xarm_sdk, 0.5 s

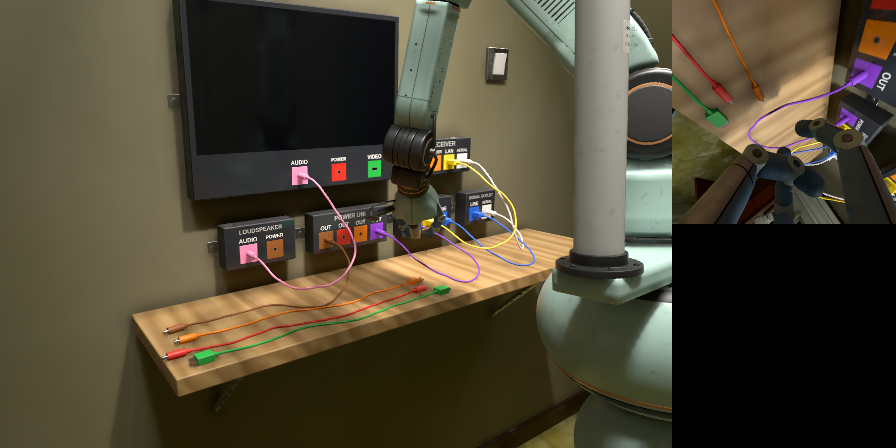R 396 46 910, 39 -47 -79, 50 -61 61, 33, tips 0 28 102, 20 11 147, -20 11 147. Base. Camera -368 763 1171, 81 -54 -22, -56 -83 -1
arm.set_servo_cartesian([396.1, 46.2, 910.4, 142.1, -0.1, 39.5])
arm.set_gripper_position(198)
arm.move_thumb(0.0, 28.3, 101.9)
arm.move_index(19.9, 11.1, 146.7)
arm.move_middle(-19.6, 11.2, 146.9)
base.move(0.0, 0.0, 0.0)

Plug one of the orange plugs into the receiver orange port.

arm.set_servo_cartesian([397.7, 58.1, 868.6, 144.7, 0.0, 17.9])
arm.move_thumb(0.0, 28.6, 102.0)
arm.move_index(20.1, 11.3, 146.5)
arm.move_middle(-19.5, 11.2, 146.9)
base.move(-0.1, 0.0, 0.0)
